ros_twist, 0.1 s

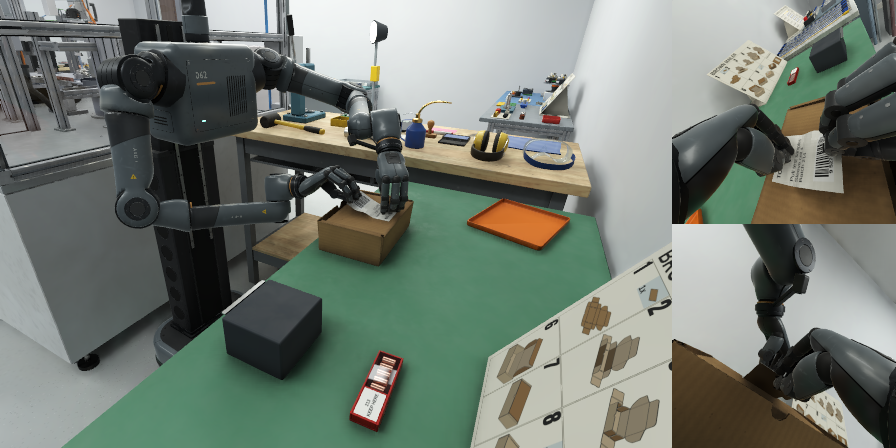R 536 27 929, 91 8 -41, 41 3 91, 0, tips 17 40 123, 24 53 123, 6 52 125, -13 47 120. L 618 41 913, 9 -11 -99, -64 76 -14, 0, tips 15 -45 121, 24 -51 125, 6 -50 124, -13 -51 121. Base. Camera 948 -728 1275, -47 76 -44, 84 54 3

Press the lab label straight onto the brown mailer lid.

right_twist: {linear: {x: 0.000, y: 0.000, z: 0.000}, angular: {x: 0.00, y: 0.00, z: 0.00}}
right_gripper: {position: 0.000}
right_thumb: {thumb_x: 0.000, thumb_y: 0.000, thumb_z: 0.000}
right_index: {index_x: 0.000, index_y: 0.000, index_z: 0.000}
right_middle: {middle_x: 0.000, middle_y: 0.000, middle_z: 0.000}
right_ring: {ring_x: 0.000, ring_y: 0.000, ring_z: 0.000}
left_twist: {linear: {x: -0.006, y: 0.005, z: -0.027}, angular: {x: 0.00, y: 0.00, z: 0.00}}
left_gripper: {position: 0.001}
left_thumb: {thumb_x: 0.000, thumb_y: 0.000, thumb_z: 0.000}
left_index: {index_x: 0.000, index_y: 0.000, index_z: 0.000}
left_middle: {middle_x: 0.000, middle_y: 0.000, middle_z: 0.000}
left_ring: {ring_x: 0.000, ring_y: 0.000, ring_z: 0.000}
cmd_vel: {linear: {x: 0.000, y: 0.000}, angular: {z: 0.01}}
